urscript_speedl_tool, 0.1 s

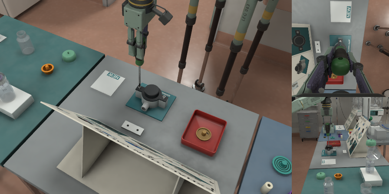R -8 509 602, -2 100 0, 46 0 89, 31. Camera 734, 1 77 63, 100 -2 0

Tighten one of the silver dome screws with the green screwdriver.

speedl(in_tool([-0.001, -0.007, 0.004, 0.04, 0.00, -2.18]), a=5)
rq_move(210)
